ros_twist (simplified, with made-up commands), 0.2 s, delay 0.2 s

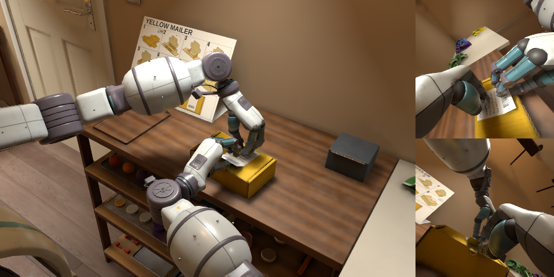R 779 -60 938, 84 -12 -53, 53 -7 85, 18, tips 22 37 154, 30 75 155, 6 76 155. L 852 -67 925, -2 0 -100, -8 100 0, 0, tips 20 -51 152, 30 -63 154, 6 -62 153. Base. Camera 56 -507 1624, 66 47 -59, 59 -81 1

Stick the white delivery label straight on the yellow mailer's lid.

right_twist: {linear: {x: -0.026, y: 0.002, z: -0.005}, angular: {x: 0.00, y: 0.00, z: 0.00}}
right_gripper: {position: 0.017}
right_thumb: {thumb_x: -0.005, thumb_y: 0.002, thumb_z: -0.002}
right_index: {index_x: 0.000, index_y: 0.000, index_z: 0.000}
right_middle: {middle_x: 0.000, middle_y: 0.000, middle_z: 0.000}
left_twist: {linear: {x: 0.000, y: 0.000, z: 0.000}, angular: {x: 0.00, y: 0.00, z: 0.00}}
left_gripper: {position: 0.000}
left_thumb: {thumb_x: 0.000, thumb_y: 0.000, thumb_z: 0.000}
left_index: {index_x: 0.000, index_y: 0.000, index_z: 0.000}
left_middle: {middle_x: 0.000, middle_y: 0.000, middle_z: 0.000}
cmd_vel: {linear: {x: 0.000, y: 0.000}, angular: {z: 0.00}}
